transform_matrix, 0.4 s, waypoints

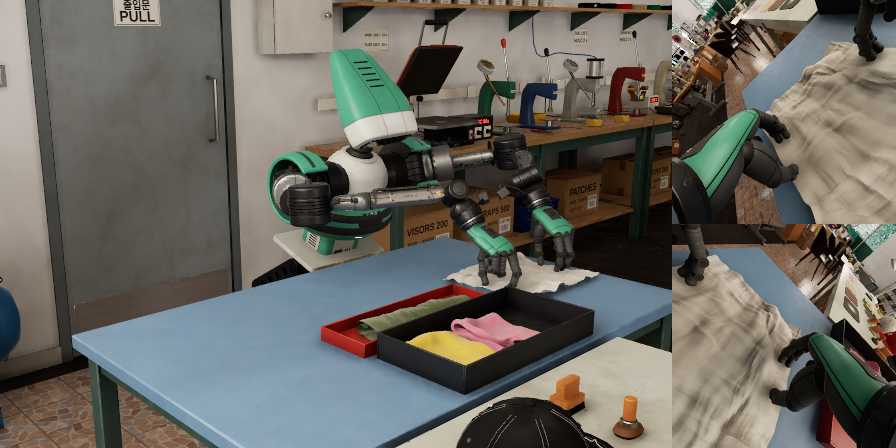R 652 -74 15, 0 0 -100, 99 17 0, 42, tips 15 18 125, 24 75 125, 6 75 125, -10 40 66, -21 39 59. L 645 142 15, 0 -2 -100, -99 15 0, 42, tips 15 -18 124, 23 -75 126, 6 -76 125, -10 -40 66, -21 -39 59. Base. Camera 1668 -1438 555, -73 64 -23, 66 75 -1
right matrix: -0.167 0.986 0.002 0.652 0.986 0.167 0.005 -0.074 0.004 0.002 -1.000 0.015; gripper: 0.042; thumb: 0.015 0.018 0.125; index: 0.024 0.075 0.125; middle: 0.006 0.075 0.125; ring: -0.010 0.040 0.066; little: -0.021 0.039 0.059
left matrix: -0.146 -0.989 0.001 0.645 -0.989 0.146 -0.016 0.142 0.015 -0.003 -1.000 0.015; gripper: 0.042; thumb: 0.015 -0.018 0.124; index: 0.023 -0.075 0.126; middle: 0.006 -0.076 0.125; ring: -0.010 -0.040 0.066; little: -0.021 -0.039 0.059
base: 0.000 0.000 0.000

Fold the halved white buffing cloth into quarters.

right matrix: -0.167 0.986 -0.004 0.652 0.986 0.167 0.004 -0.074 0.005 -0.003 -1.000 0.010; gripper: 0.016; thumb: 0.016 0.035 0.121; index: 0.023 0.065 0.124; middle: 0.006 0.066 0.123; ring: -0.010 0.040 0.062; little: -0.020 0.039 0.056
left matrix: -0.146 -0.989 -0.002 0.645 -0.989 0.146 -0.015 0.143 0.015 0.000 -1.000 0.011; gripper: 0.016; thumb: 0.016 -0.037 0.121; index: 0.022 -0.066 0.124; middle: 0.006 -0.067 0.124; ring: -0.010 -0.040 0.063; little: -0.020 -0.039 0.056
